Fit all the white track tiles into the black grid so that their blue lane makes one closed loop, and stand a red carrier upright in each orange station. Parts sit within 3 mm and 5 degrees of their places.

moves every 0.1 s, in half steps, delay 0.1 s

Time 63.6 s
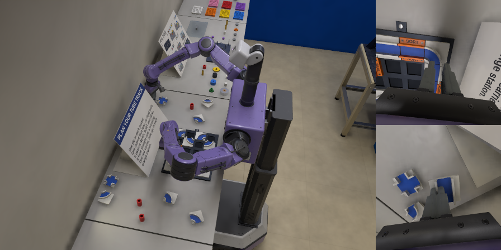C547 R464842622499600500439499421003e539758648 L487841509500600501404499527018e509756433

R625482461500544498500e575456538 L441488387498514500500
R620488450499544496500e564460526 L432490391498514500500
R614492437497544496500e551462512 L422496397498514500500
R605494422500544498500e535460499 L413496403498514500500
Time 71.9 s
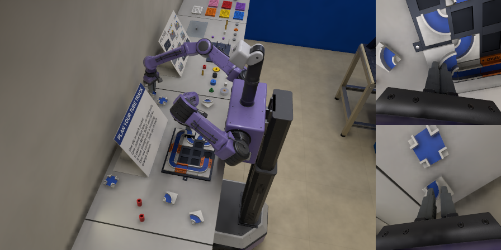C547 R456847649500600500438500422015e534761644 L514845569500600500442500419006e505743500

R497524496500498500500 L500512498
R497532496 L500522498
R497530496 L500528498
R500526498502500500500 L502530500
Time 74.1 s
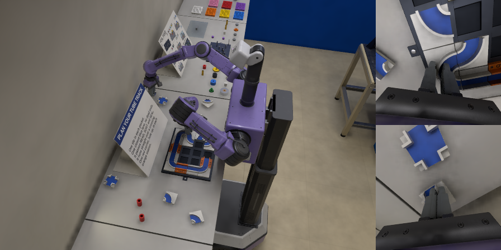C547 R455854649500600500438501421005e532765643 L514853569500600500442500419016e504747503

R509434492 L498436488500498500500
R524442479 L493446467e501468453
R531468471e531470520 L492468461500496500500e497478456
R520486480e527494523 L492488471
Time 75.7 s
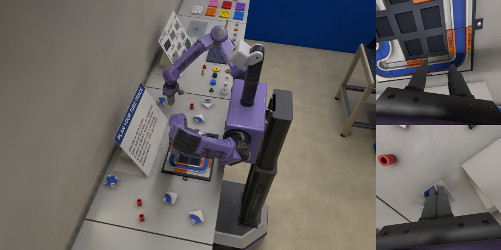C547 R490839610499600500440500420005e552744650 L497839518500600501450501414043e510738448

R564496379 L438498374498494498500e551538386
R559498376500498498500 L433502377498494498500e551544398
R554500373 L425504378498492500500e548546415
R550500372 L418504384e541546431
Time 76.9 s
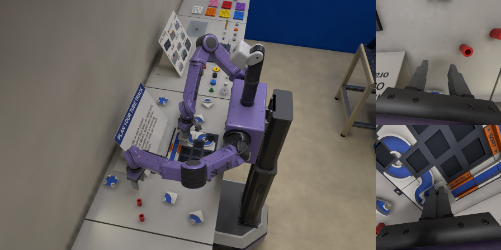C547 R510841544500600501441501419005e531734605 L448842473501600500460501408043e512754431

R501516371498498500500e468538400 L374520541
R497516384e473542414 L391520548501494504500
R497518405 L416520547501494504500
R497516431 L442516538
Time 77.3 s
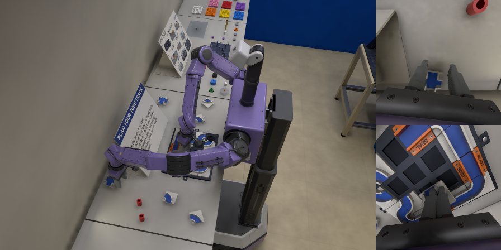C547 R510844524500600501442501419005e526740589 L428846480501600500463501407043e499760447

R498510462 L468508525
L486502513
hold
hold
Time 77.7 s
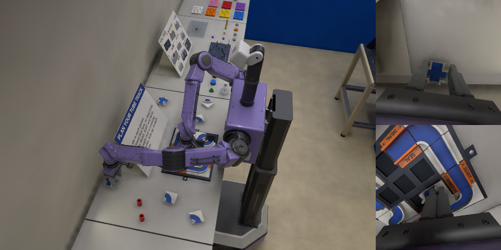C547 R510845519500600500442500419005e526742585 L424847483500600500464501407043e496762451

hold
R500502502500498500500 L500512500
R502508502 L500526502
R502518502 L500534502
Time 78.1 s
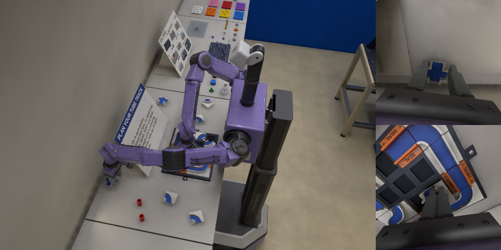C547 R510846519500600500442500418005e525742585 L424849483500600500464500407043e496763452

R502526502500498498500 L500534502
R500528500 L500528500
R500528500 L500522500498500500500
R500524500
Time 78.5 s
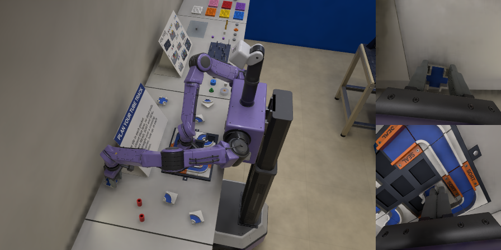C547 R510850519501600500443501418005e524744584 L424854483500600500464500407043e495765453

R500520500
R500512500
hold
R502502500
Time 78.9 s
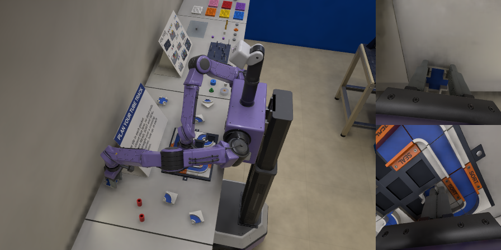C547 R510853519500600500443500418005e524745583 L424855483500600499464499407043e495765453

L500500500500500500460
L500500500500500500460
L500500500500500500460
hold
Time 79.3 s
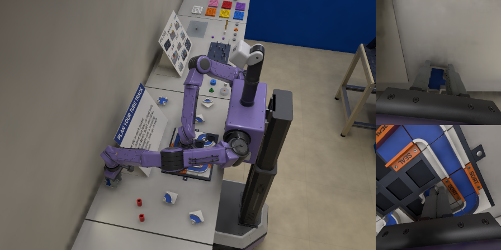C547 R510853519500600500443500418005e524745583 L424855483500600500464500407033e495765453

hold
hold
R500502500500500500510
Re495506505
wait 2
R500482500 L500482502
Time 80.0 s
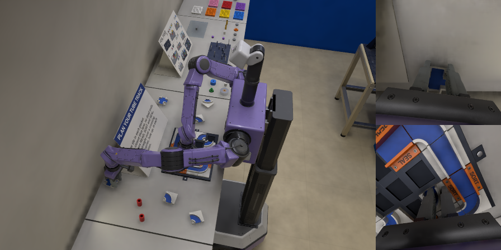C547 R510853519500600500443500418015e523746583 L424855483500600500464500407033e495765453

R500450500 L500450502e510482488
R498434513500494500500 L509432496500504500500
R498444531500486500500 L528440488500512500500
R495464558500474500540 L553460477500522500500
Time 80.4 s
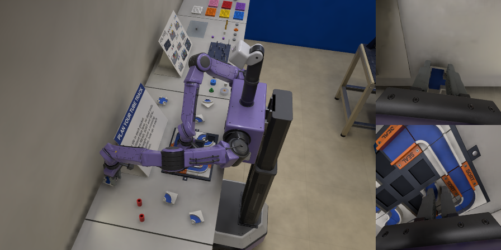C547 R510846520500600500444500417015e525741588 L425847483500600500463499407033e497761450

R490478584500464500540e499490590 L573474469500530498500
R487482607500458500540e502496612 L593478465500536498500
R485484621500456500515e508502625 L609478466500538498500
R483484630502456500500e519506629 L619478474500538498500
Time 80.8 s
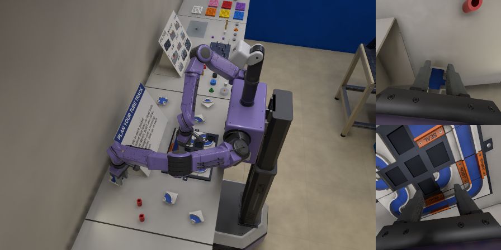C547 R508841534500600499463499407069e526740605 L437842477499600500447499415033e507755436

R479486633502456500500e528514629 L625480483500538498500
R475488631502456500500e535520628 L626484497500538498500
R469492633502456500500e543526622 L625488512500538498500
R467494631502456500500e547532615 L620490531500538498500
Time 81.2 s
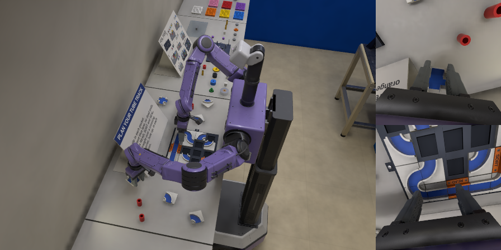C547 R504839556500600499488499401069e532743628 L458839475499600500430499429033e521756422

R463496632502456498500e549536602 L614492549500538498500
R459496631502456500500e551540594 L605494567499538496500
R452498630502456500500e551542584 L594496581499540496500
R448502627502456500500e547544570 L580498594500540498500
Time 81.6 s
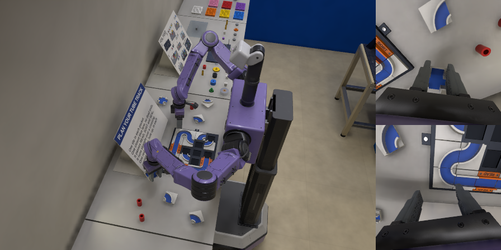C547 R498838578500600499515499401069e541750645 L477837483499600500416499446033e524756419

R443506623502456500500e540544557 L570502604500538498500
R436506621502456500500e531542545 L559504613500538500500
R429508616502456500500e518540531 L550506617502538498500
R420510612502458500500e506538519 L542506620502538498500
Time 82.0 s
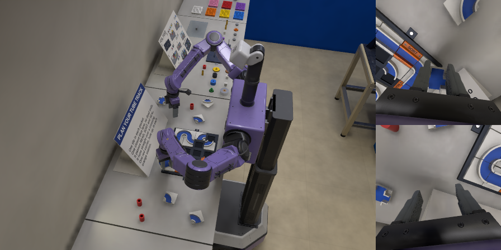C547 R488838599500600499540499408069e547757654 L489837501499600499406499467033e515748432

R415512605500458500500e491536508 L535508624502538498500
R407514596500456502500e477536496 L529512625502538500500
R399516589500456502500e464534485 L525514628504538499500
R395518578502456502500e449538471 L521516624504538499500
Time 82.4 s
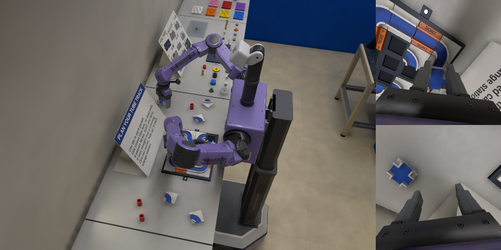C547 R473840617501600499562499422069e544764654 L495839521500600498401499489033e504745451

R393520566502456502500 L515516619504538499500
R404520550500458502500 L512518604502538500500e464526597
R418520537500462502500 L509518586502534500500
R443516521500472502500 L508516560502526500500
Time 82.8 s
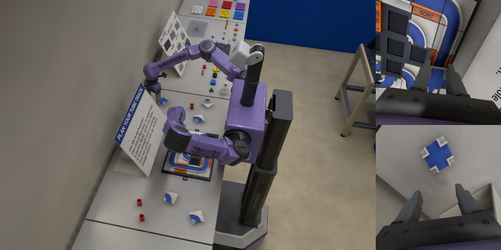C547 R456844628501600500580499440069e534770647 L497842541500600499401500511033e498748469

R467508509
hold
hold
hold
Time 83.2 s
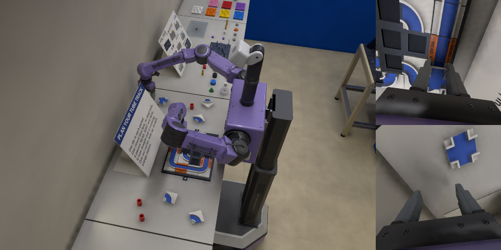C547 R451845630501600500586499448069e531772644 L498843546500600500402500520033e497749472

L500500502
B496500500
B484500500
B467500499
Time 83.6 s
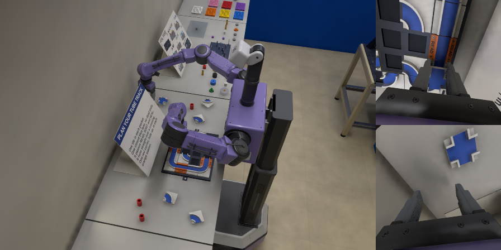C547 R451846630501600500585499448069e533772644 L498844546500600500402500520033e499749472

B453500498
B447500498
B449500498
B458500499
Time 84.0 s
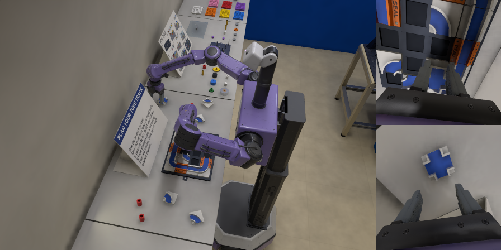C547 R471845627500600500585500448069e553772640 L518843543500600500402500520033e518749468

B473500499
hold
hold
hold
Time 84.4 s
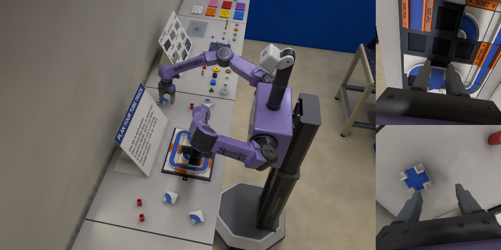C547 R480845625500600500585500447069e560772639 L527843541500600500402500521033e525749467

hold
hold
R492490520500490500500 L504496497
R476488544500478500500 L503498495
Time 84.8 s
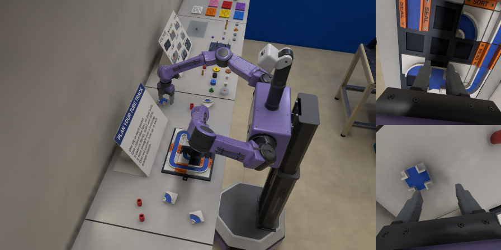C547 R480845625500600500585500448069e560772639 L526843541500600500402500521033e524749467

R464494563500470502500 L501498496
R464502563500470502500 L503498495
R477506546500480502500
R488502523
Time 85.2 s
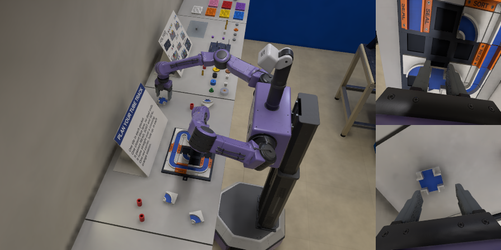C547 R474845635500600500592500462069e556776635 L527843541500600500402500521033e525749466

hold
hold
hold
R498520500 L498514500
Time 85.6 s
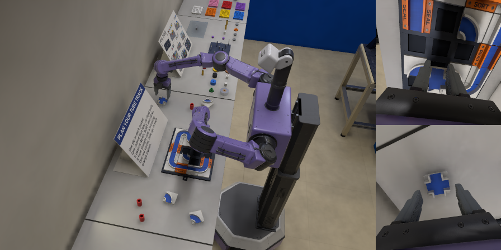C547 R473845637500600500593500464069e556776635 L527843541500600500402500521033e525749466

R496540501500498500500 L498528500
R496550501 L498538500
R498544502 L498536500
R498532502 L500532500
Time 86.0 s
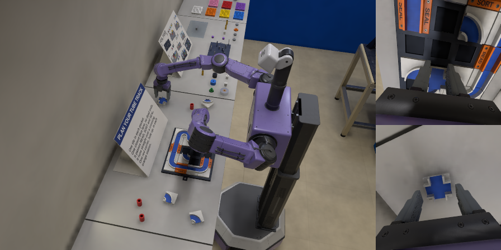C547 R473852637500600500594500465069e555779633 L526848541500600500402500521033e524751468

R502526500 L500528500
R500520498 L502524500
R500518500 L500520500e494514501
R500512500 L500514500e494516499
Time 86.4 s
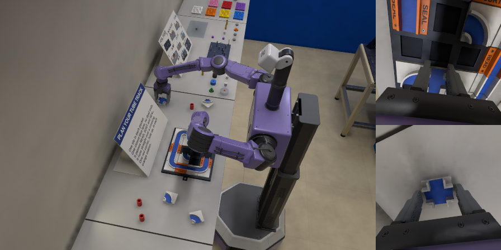C547 R473856637500600500594500465069e554781633 L526853541500600500402500521033e523753469

Le496510499
hold
hold
hold
R500500500502500500460
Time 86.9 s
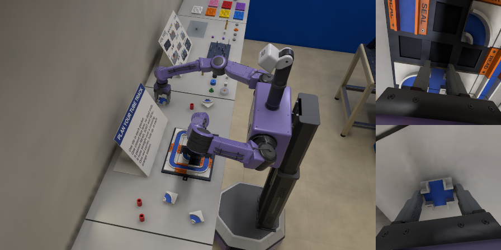C547 R473856637500600500594500465069e554782633 L526853541500600500402500521033e522754469

R500500500502500500460
R500500500500500500460
R498500500500500500490
R500500500500500500490
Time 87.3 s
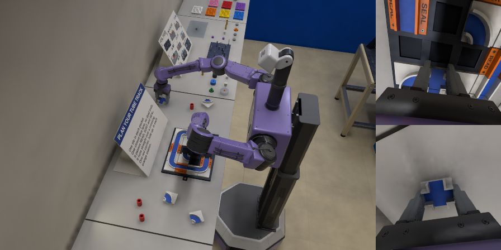C547 R473856637500600500594500465058e554782632 L526853541500600500402500521033e522754469

R500500500500500500490
R500500500
hold
hold
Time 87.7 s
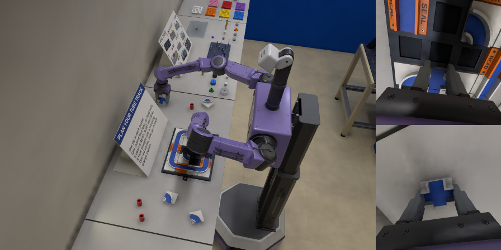C547 R473856637500600500594500465058e554782632 L526853541500600500402500521033e522754469

hold
hold
L500502500500500500510
L500502500500500500506
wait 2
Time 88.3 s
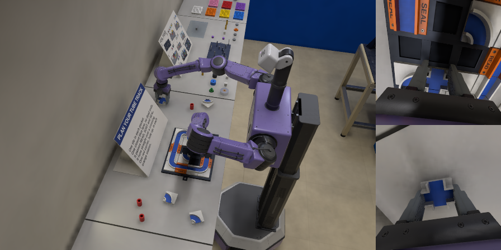C547 R473856637500600500594500465058e554782632 L526854541500600500402500521039e522755469

R500482500 L502482500
R500450500e508482511 L502450500
R509432492 L498434492500496500500
R521440475500498500500 L491444477500492500500
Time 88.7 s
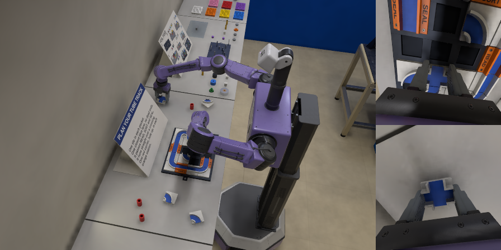C547 R473850637500600500594500465058e555779634 L526847541500600500402499520039e524751467

R541460453 L483464458500486500479
R557472429500496500500 L473476440500482498500
R571476410500494498500 L466480425500478500500e519492423
R581478396 L464482415500478500500e523498414
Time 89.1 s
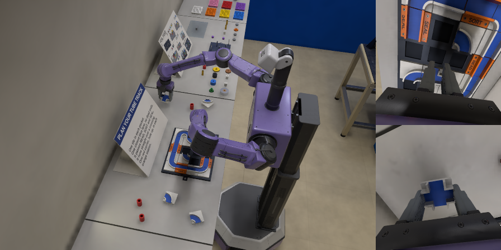C547 R481844627499600501594501467058e562771641 L522842532500600501401500511018e527748457

R585480389500494498500 L463484408500478500500e527502411
R584484383500494498500e526474517 L460486406498478500500e531504412
R580488382500494498500 L458490406498478498500
R577492378498494498500 L458494406498476500500
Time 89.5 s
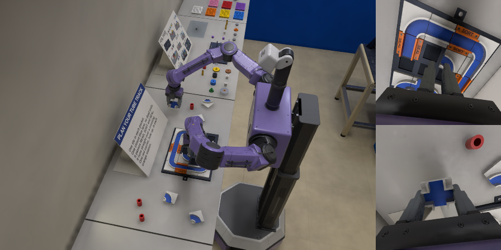C547 R495841607499600501595501470058e567766645 L516839516500600501400500497018e532748442

R573492377498494498500 L458496406500476500500
R570496373498494498500e483478477 L458498406498478500500e540520426
R565498370500494498500e470482465 L458502406498478500500
R561502369500494498500e462484455 L458506406498478500500
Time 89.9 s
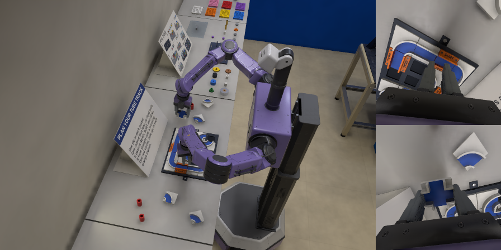C547 R507840586499600501596501473058e565762642 L509839500500600501401500484018e539752428

R559506370500494498500e456482444 L456510407498478500500
R557510368500494498500e455482438 L458514406498478500500
R552512367498494500500e450488426 L458516406498478500500
R548514366498494500500e448494417 L458518406498478500500
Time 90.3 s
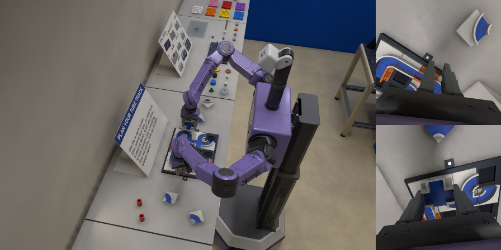C547 R517842564500600501597500477058e557759631 L502841484500600501404500471018e546757418

R545516368498494500500e451498410 L459522408500476500500
R539520374500494500500e454502405 L462524414500478500500
R531520390498494500500e462508412 L468526425500478500500
R522520410e471510426 L473524438498482500500
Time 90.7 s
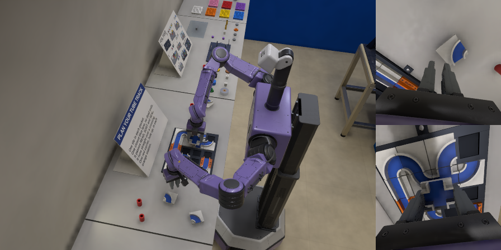C547 R524845542500600501598501480058e549759615 L495845469500600501409500458018e551763412

R516518440498496500500e481508449 L481518459498486500500
R508510468e490506471 L490510480498492500500
hold
hold
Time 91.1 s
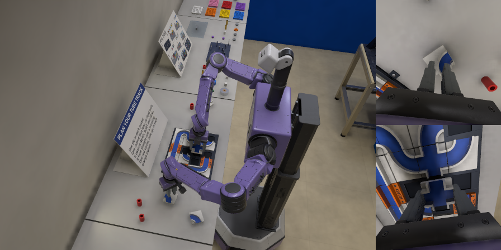C547 R526847534500600500598501482058e547760608 L493847464500600500412500453018e552765411

R500500502
hold
R500502500 L500506500
R498506500 L498518502
R498514500 L498528502
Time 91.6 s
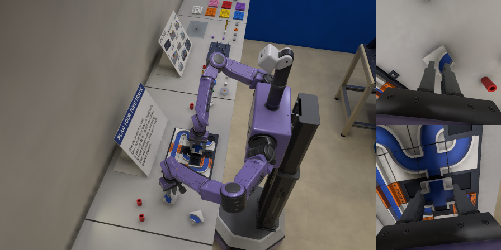C547 R526847534499600500598501482058e547760608 L493848464500600500412500453018e552765411

R498524502 L498532502
R500530502 L498528500
R500530502 L500524500
R500526500 L500516500
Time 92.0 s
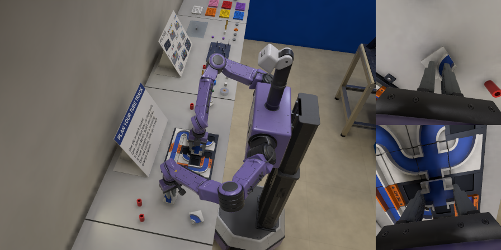C547 R525851534500600500598500482058e546762608 L492853464500600500412500452018e550765412

R500522500 L502510500
R500518500
hold
hold
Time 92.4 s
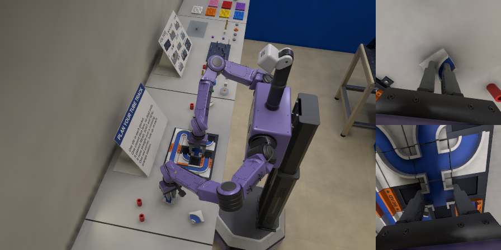C547 R525855534500600500598500482058e545764607 L492855464500600500412500452018e549766413

hold
L500500502500500500482
hold
hold
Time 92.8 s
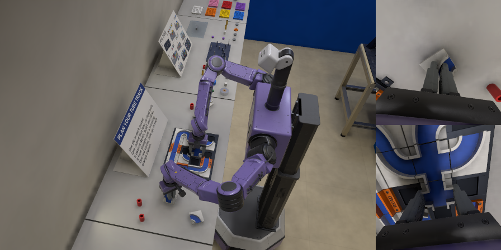C547 R525855534500600500598500482058e545764607 L492855464500600500412500452006e549766413

hold
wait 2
R500502500500500500510
R500502500500500500507
hold
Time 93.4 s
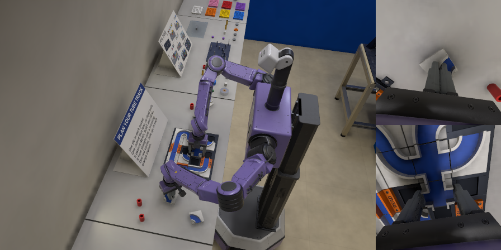C547 R525855534500600500598500482067e545764607 L492855464500600500412500453006e549766413

hold
R500482502e502498508 L500482500
R500450502e508478511 L500450500
R502434512500508500500e515466522 L506432507
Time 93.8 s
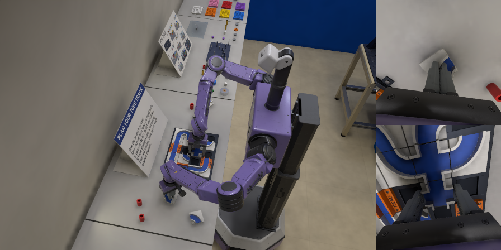C547 R525853534500600500598500482065e546763608 L492852464500600500412500453006e550765412

R508442529500518500500 L516440519500498500500
R512462559500530498460 L528460539
R516474587500538498460 L541472559500496500500
R520478608500546498460e551466590 L550474574e488474519
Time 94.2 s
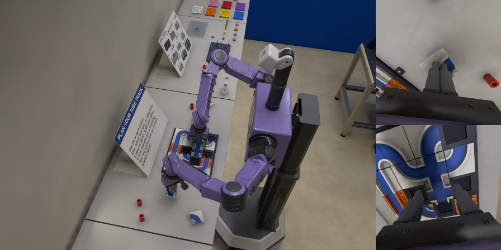C547 R527844542500600500595500468032e550756616 L496844469500600500413500452006e552762412

R523478624500548500485e564470601 L560476584500496500500e484470524
R527480631502550500500e575478605 L565478589500496498500e476466531
R526484636502548500500e585484605 L567482590500496498500
R526490636502548498500e592492600 L566488591500496500500
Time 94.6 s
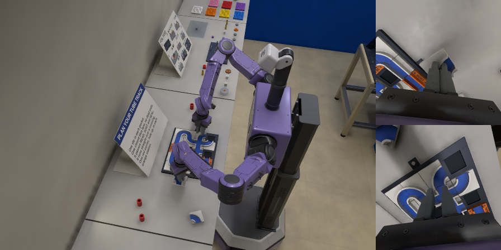C547 R531841564499600500582500442017e563752634 L507840484500600500414500449006e548756417

R526494636502548498500e599502596 L566492591502496500500
R526498636502550500500e606512591 L565496591502496500500
R526500638502550500500e613524585 L565498591
R526504636502550500500e618534578 L565502591502496500500
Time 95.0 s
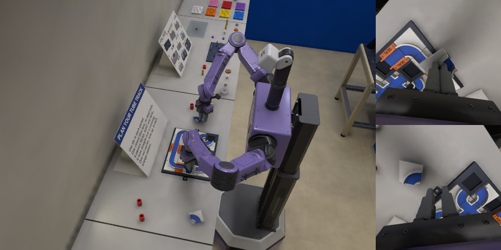C547 R535840587499600500561500421017e581753650 L518839500499600500415499447006e541748427

R526508638502548498500e620546567 L565506591
R526512636502548498500e620562559 L564510591502496500500
R526516638502548500500e622576549 L564514591502496500500
R525520634502548500500 L563518589
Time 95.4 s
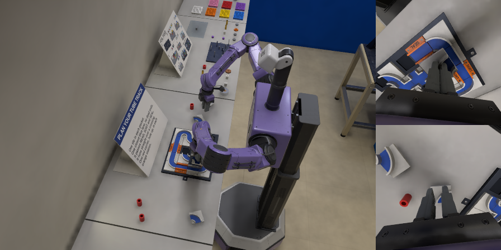C547 R539841610500600499537499407017e602764661 L529840515499600500416499445006e535743443

R526526627502550500500 L560520586502496500500
R522526610502546498500 L554522575
R518526590502542498500 L543522561502496498500e483502579
R513520563504532497500 L529518541e488508551
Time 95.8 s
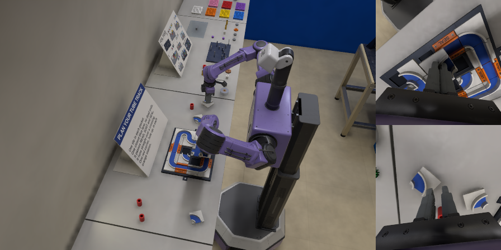C547 R543845629500600499510499401017e619778664 L539844528499600499417499444006e531740461

R507514533 Le493508526
L504504507
hold
R500500502
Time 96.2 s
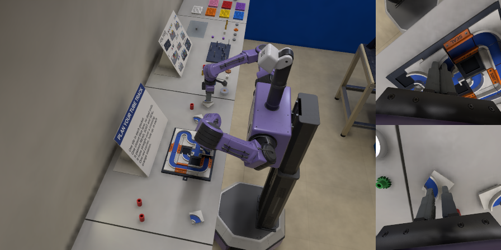C547 R544847633500600500502500400017e621781664 L540845531500600500418500443006e530741464

hold
hold
hold
R500498502
hold
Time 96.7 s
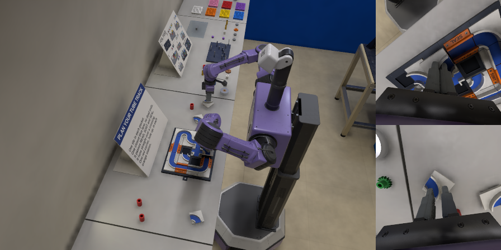C547 R544847634501600500502500400017e621781664 L540845531500600500418500443006e530741464

hold
hold
hold
R498514498 L500504500
R497526496 L500508500500502502500
